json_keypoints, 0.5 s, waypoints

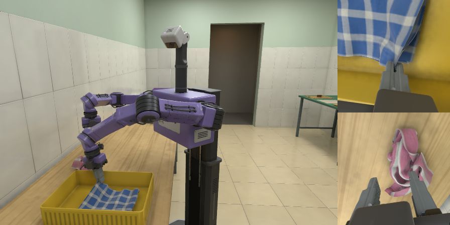R 450 -267 195, 0 0 -100, 99 -14 0, 48. L 490 -35 73, -14 14 -98, 62 -76 -20, 2. Base. Camera 730 892 616, -54 -80 -24, -83 56 -1
{"right": {"points": [449.9, -267.3, 315.4, 416.6, -262.3, 195.3, 484.1, -272.0, 195.6]}, "left": {"points": [506.8, -51.2, 190.6, 497.0, -43.0, 70.7, 483.1, -26.2, 75.1]}, "base": [0.0, 0.0, 0.000]}

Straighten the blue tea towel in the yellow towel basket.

{"right": {"points": [445.1, -278.1, 317.7, 411.6, -273.3, 197.7, 479.1, -283.0, 197.8]}, "left": {"points": [511.4, -63.3, 165.2, 495.9, -52.7, 46.2, 482.0, -39.1, 50.9]}}
